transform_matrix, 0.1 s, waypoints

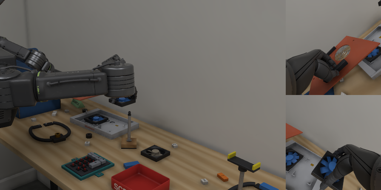R 584 -24 156, -2 24 -97, 98 18 3, 78, tips 12 -11 103, 17 80 106, 4 79 105, -10 79 102, -24 78 91. L 466 271 135, 19 2 -98, -97 -18 -19, 6, tips 12 -30 104, 17 -48 105, 3 -48 106, -11 -48 102, -23 -44 92. Base. Camera -202 -1167 629, 59 75 -31, 79 -61 3
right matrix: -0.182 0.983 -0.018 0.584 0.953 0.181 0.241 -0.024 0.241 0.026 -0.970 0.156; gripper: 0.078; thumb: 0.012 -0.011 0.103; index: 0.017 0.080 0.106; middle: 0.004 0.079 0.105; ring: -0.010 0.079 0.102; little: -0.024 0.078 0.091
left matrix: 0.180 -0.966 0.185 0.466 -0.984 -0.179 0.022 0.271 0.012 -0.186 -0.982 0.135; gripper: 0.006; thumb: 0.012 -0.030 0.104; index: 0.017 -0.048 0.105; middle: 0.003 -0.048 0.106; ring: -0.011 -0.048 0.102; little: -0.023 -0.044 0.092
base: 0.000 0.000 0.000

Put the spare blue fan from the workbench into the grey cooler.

right matrix: -0.230 0.973 -0.032 0.581 0.943 0.231 0.242 0.039 0.242 0.026 -0.970 0.080; gripper: 0.063; thumb: 0.010 0.008 0.107; index: 0.017 0.076 0.107; middle: 0.003 0.070 0.105; ring: -0.011 0.075 0.102; little: -0.023 0.075 0.092
left matrix: 0.180 -0.966 0.188 0.465 -0.984 -0.179 0.022 0.270 0.013 -0.189 -0.982 0.135; gripper: 0.000; thumb: 0.015 -0.065 0.083; index: 0.016 -0.023 0.091; middle: 0.004 -0.034 0.099; ring: -0.010 -0.043 0.101; little: -0.023 -0.045 0.092
base: 0.000 0.000 -0.001
